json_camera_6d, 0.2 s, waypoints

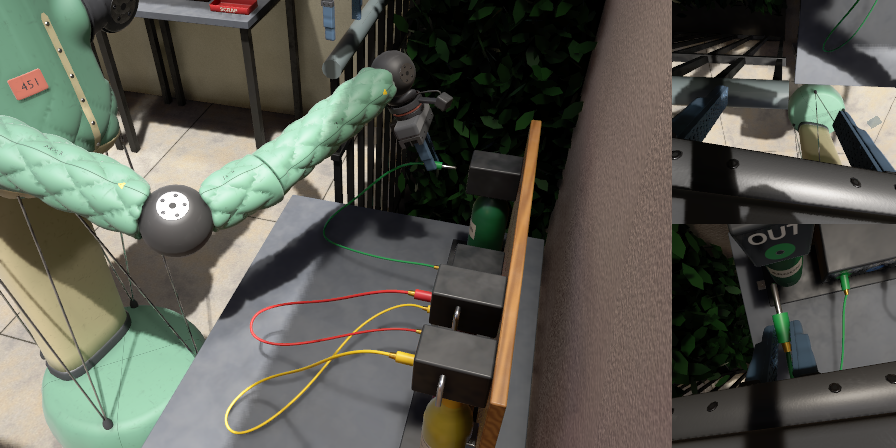R 200 -131 1259, 44 76 48, -30 63 -71, 14. L 17 -434 1302, 3 75 66, -48 59 -65, 110. Base. Camera 993, -3 -75 -66
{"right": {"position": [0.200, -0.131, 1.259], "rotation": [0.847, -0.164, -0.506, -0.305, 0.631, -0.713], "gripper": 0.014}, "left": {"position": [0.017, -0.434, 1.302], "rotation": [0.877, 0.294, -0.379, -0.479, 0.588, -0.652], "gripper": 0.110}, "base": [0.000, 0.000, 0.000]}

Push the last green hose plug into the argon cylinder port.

{"right": {"position": [0.203, -0.127, 1.257], "rotation": [0.848, -0.163, -0.505, -0.304, 0.631, -0.714], "gripper": 0.000}, "left": {"position": [0.017, -0.434, 1.302], "rotation": [0.877, 0.295, -0.379, -0.479, 0.588, -0.652], "gripper": 0.110}, "base": [0.000, 0.000, 0.000]}
